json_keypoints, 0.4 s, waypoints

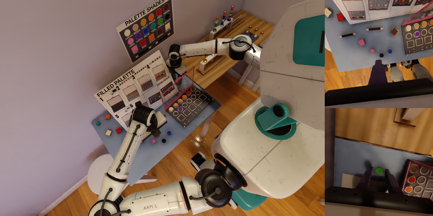R 594 -63 21, 0 0 -100, -100 -9 0, 44. L 341 271 152, 0 0 -100, 0 -100 0, 0. Base. Camera 115 289 857, 41 -16 -90, -60 -79 -13
{"right": {"points": [593.3, -62.6, 141.0, 625.3, -59.8, 21.1, 561.9, -65.3, 21.0]}, "left": {"points": [340.5, 270.8, 271.8, 340.9, 260.6, 151.8, 340.8, 280.6, 151.7]}, "base": [0.0, 0.0, 0.000]}

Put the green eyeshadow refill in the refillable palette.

{"right": {"points": [593.3, -62.4, 141.0, 614.6, -60.4, 21.1, 572.5, -64.1, 21.0]}}
